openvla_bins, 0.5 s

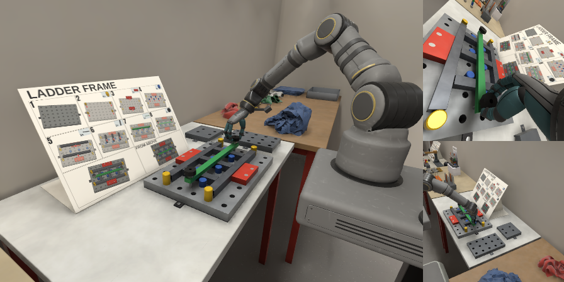R 94 -14 908, -3 93 37, -92 12 -37, 28, tips 12 18 104, 20 58 105, 6 58 105. Base. Camera 388, 3 -93 -37

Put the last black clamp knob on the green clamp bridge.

129 129 128 125 224 166 89 126 111 133 129 137 130 128 136 130 128 128 128
